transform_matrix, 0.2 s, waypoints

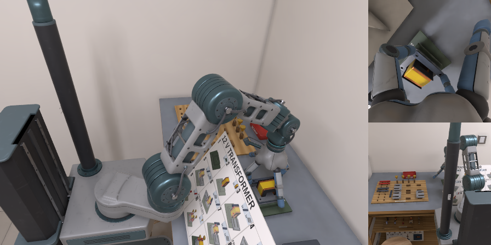R 583 30 65, -1 0 -100, 100 4 -1, 93, tips 0 -56 157, 118 0 143, 0 56 157, -119 0 143. Base. Camera 186 -508 764, 13 79 -60, 99 -15 2
matrix: -0.044 0.999 -0.011 0.583 0.999 0.044 -0.001 0.030 -0.001 -0.011 -1.000 0.065; gripper: 0.093; thumb: 0.000 -0.056 0.157; index: 0.118 0.000 0.143; middle: 0.000 0.056 0.157; ring: -0.119 0.000 0.143
base: 0.000 0.000 0.000

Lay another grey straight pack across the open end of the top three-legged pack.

matrix: -0.045 0.999 -0.010 0.585 0.999 0.045 -0.001 0.030 -0.001 -0.011 -1.000 0.061; gripper: 0.078; thumb: 0.000 -0.053 0.158; index: 0.120 0.000 0.142; middle: 0.000 0.052 0.158; ring: -0.120 0.000 0.142
